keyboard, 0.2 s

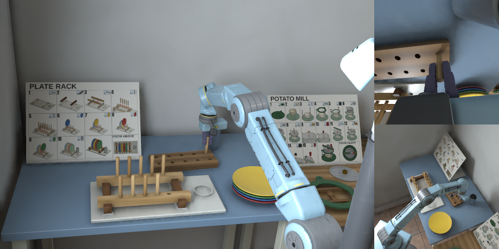R 119 712 1462, 0 100 0, 92 0 39, 10. Camera 1638, 3 40 92, 100 -6 0

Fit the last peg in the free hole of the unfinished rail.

> a1 r16 s1 x10
